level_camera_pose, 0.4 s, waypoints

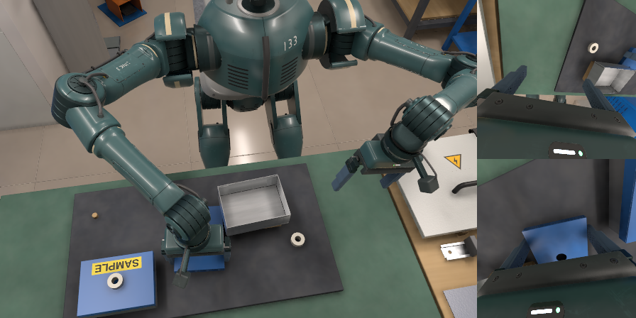R -87 793 260, 0 100 0, -100 0 -6, 107. L 256 681 381, -25 97 -4, -95 -25 -19, 110. Base. Camera 1669, 0 84 54, 100 0 0
R478698315500600500400500494107 L564670345475597496405475481110 B500500500

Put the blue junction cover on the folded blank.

R475693314500600500400500494092
